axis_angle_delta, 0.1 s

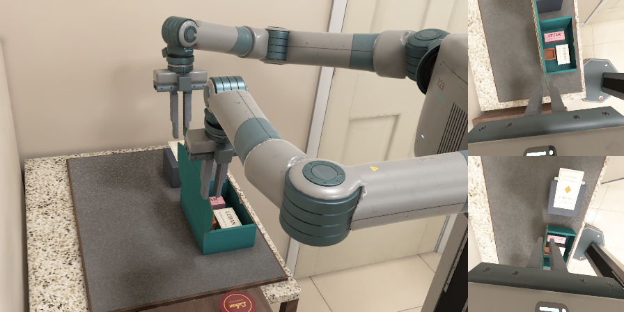R 663 -302 225, -3 17 -98, -98 -22 -1, 17. L 605 -41 225, 4 -17 -98, -97 -23 0, 17. Base. Camera 718 900 901, -14 -84 -52, -99 11 8

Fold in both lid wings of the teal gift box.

right position: 0.0 0.1 -3.1; rotation: 0.40 0.88 0.25 0.1
left position: -0.1 -0.1 -3.1; rotation: 0.26 0.06 0.96 4.3
base: 0.0 0.0 0.0
